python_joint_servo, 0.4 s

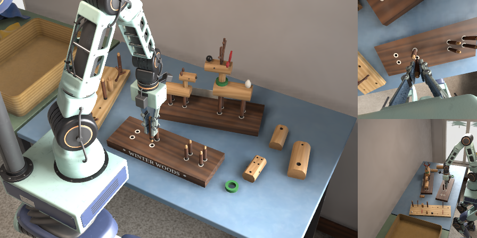R joints 34 17 30 141 -19 26 11, 324 -31 110, -1 1 -100, 1 -100 -1, 12. Torso joints 345. Base. Camera -602 -708 1208, 63 38 -68, 51 -86 -2
arm.servo_j([0.599, 0.303, 0.523, 2.465, -0.336, 0.446, 0.198])
arm.gripper.move(0.012)
torso.move(0.345)
base.move(0.000, 0.000, 0.000)

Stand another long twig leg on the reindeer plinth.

arm.servo_j([0.557, 0.331, 0.486, 2.472, -0.383, 0.410, 0.248])
arm.gripper.move(0.000)
